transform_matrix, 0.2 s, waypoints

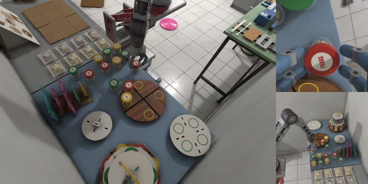R 496 -423 853, 1 -1 -100, 28 96 -1, 54, tips 18 -35 146, 18 35 146, -18 35 146, -18 -35 146. Base. Camera 914 -846 1543, -33 37 -87, 67 74 7
matrix: -0.961 0.278 0.005 0.496 0.278 0.961 -0.007 -0.423 -0.007 -0.006 -1.000 0.853; gripper: 0.054; thumb: 0.018 -0.035 0.146; index: 0.018 0.035 0.146; middle: -0.018 0.035 0.146; ring: -0.018 -0.035 0.146
base: 0.000 0.000 0.000

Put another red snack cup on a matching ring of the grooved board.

matrix: -0.959 0.283 0.006 0.497 0.283 0.959 -0.007 -0.423 -0.008 -0.005 -1.000 0.853; gripper: 0.053; thumb: 0.018 -0.033 0.146; index: 0.018 0.034 0.146; middle: -0.018 0.033 0.146; ring: -0.018 -0.034 0.146
